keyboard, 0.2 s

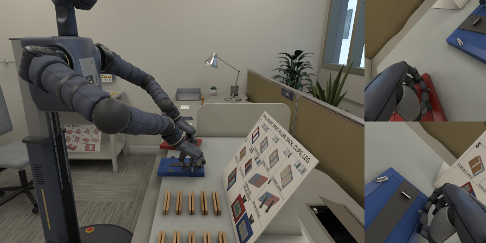R 36 487 931, 0 100 0, 100 0 4, 3, tips 19 34 106, 18 60 107, 7 43 65, -9 41 59, -22 40 54. L 19 489 1184, 0 100 0, -97 0 26, 0, tips 16 -36 106, 19 -56 107, 6 -44 63, -10 -41 56, -22 -42 51. Base. Camera 541, 0 29 96, 100 1 0

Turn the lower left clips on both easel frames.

R> a3 r11 w6 q4 z2 thumb 0 -1 -1 middle 0 1 3 ring 0 -2 4 L> r3 s1 z6 thumb 1 2 0 index 0 -4 1 middle 0 0 6 ring 1 2 4 little 0 1 3
